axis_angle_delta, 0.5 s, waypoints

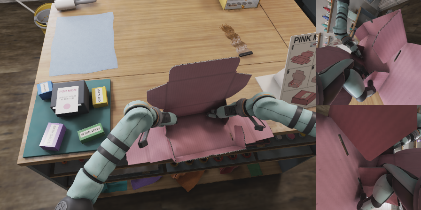R 626 -92 863, 52 -1 -85, -2 100 -2, 29, tips 12 10 91, 13 68 90, 5 37 63. L 583 123 906, 36 1 -93, -7 100 -1, 0, tips 14 -28 90, 17 -40 90, 5 -38 53. Base. Camera 223 208 1606, 53 -8 -84, -13 -99 1

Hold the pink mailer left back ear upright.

right position: 0.2 -0.1 -0.8; rotation: -0.87 0.46 0.18 0.6; gripper: 3.1; thumb: 0.1 -0.1 0.0; index: -0.1 0.4 0.2; middle: 0.0 0.1 0.0
left position: 0.2 0.1 -0.4; rotation: -0.42 0.26 0.87 0.5; thumb: 0.3 -1.7 -0.9; index: 0.3 1.3 -1.1; middle: 0.0 0.0 0.0
